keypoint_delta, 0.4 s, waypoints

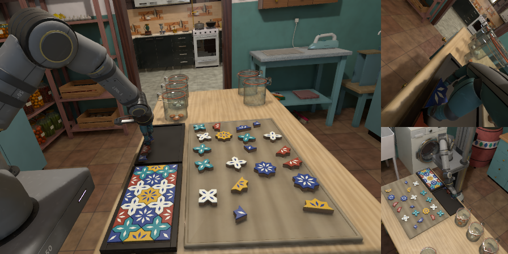R -194 415 763, 0 100 2, 3 -2 100, 27, tips 13 13 105, 13 67 105, 6 38 52. Base. Camera 1223, -4 44 90, 100 8 0

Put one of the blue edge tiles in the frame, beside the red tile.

R498501499500501515499501486t500512498i501488498m500500501
